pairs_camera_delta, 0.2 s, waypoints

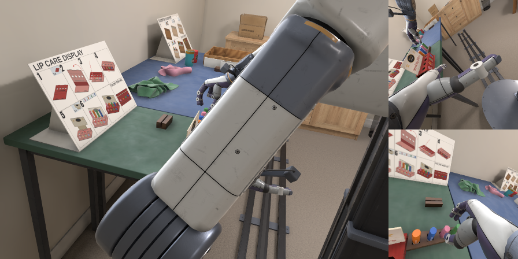R 44 -93 1156, -34 88 33, -66 -47 58, 40, tips 15 19 124, 24 74 125, 6 74 125, -10 40 66, -21 39 60. L 112 194 776, -6 88 46, -9 46 -89, 96, tips 123 -21 42, 27 -144 97, 4 -153 102, -18 -145 97, -39 -123 85. Base. Camera 1350, 10 -88 -46

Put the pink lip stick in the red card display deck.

R: position x=-1 y=+6 z=+2 rotation rx=+0.3 ry=+0.1 rz=+0.2 thumb thumb_x=+0 thumb_y=+0 thumb_z=+0 index index_x=+0 index_y=+0 index_z=+0 middle middle_x=+0 middle_y=-1 middle_z=+0 ring ring_x=+0 ring_y=+0 ring_z=+0 little little_x=+0 little_y=+0 little_z=+0 | L: position x=+0 y=+0 z=+0 thumb thumb_x=+0 thumb_y=+0 thumb_z=+1 index index_x=+0 index_y=+0 index_z=+0 middle middle_x=+0 middle_y=+0 middle_z=-1 ring ring_x=+0 ring_y=-1 ring_z=-1 | base forward=+0 left=+0 turn_left=+0.0
